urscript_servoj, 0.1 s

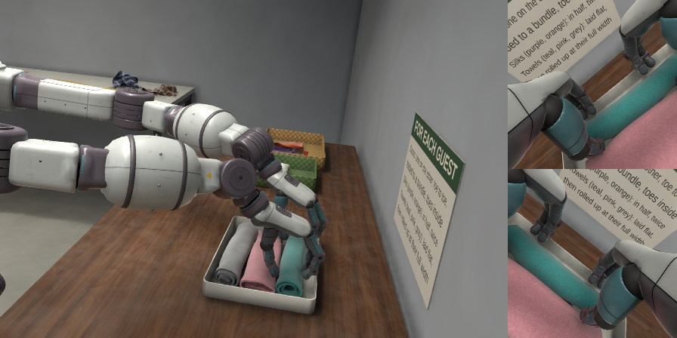R joints 128 21 -102 52 73 -43 34, 1096 -135 851, 14 -2 -99, 98 12 14, 48, tips 21 24 153, 30 93 155, 6 92 154. L joints 121 13 -85 45 63 -48 29, 1103 31 852, 14 -1 -99, -97 19 -14, 48, tips 21 -24 153, 30 -92 155, 6 -92 155. Torso joints 292. Base. Camera 1093 -1069 1402, -10 94 -33, 99 14 9
servoj([2.2271, 0.3714, -1.7766, 0.9004, 1.2750, -0.7549, 0.5985]) # right
rq_move(151) # right
set_thumb([0.021, 0.024, 0.153]) # right
set_index([0.030, 0.093, 0.155]) # right
set_middle([0.006, 0.092, 0.154]) # right
servoj([2.1119, 0.2182, -1.4898, 0.7813, 1.1051, -0.8446, 0.4999]) # left
rq_move(152) # left
set_thumb([0.021, -0.024, 0.153]) # left
set_index([0.030, -0.092, 0.155]) # left
set_middle([0.006, -0.092, 0.155]) # left
set_torso([0.292])
set_base([0.000, 0.000, 0.0000])

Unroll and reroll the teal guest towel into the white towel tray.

servoj([2.2315, 0.3702, -1.7724, 0.8986, 1.2779, -0.7611, 0.5936]) # right
rq_move(152) # right
set_index([0.030, 0.092, 0.155]) # right
servoj([2.1172, 0.2166, -1.4855, 0.7792, 1.1077, -0.8508, 0.4955]) # left
rq_move(151) # left
set_thumb([0.021, -0.023, 0.153]) # left
set_index([0.029, -0.093, 0.155]) # left
set_base([0.000, 0.000, 0.0001])
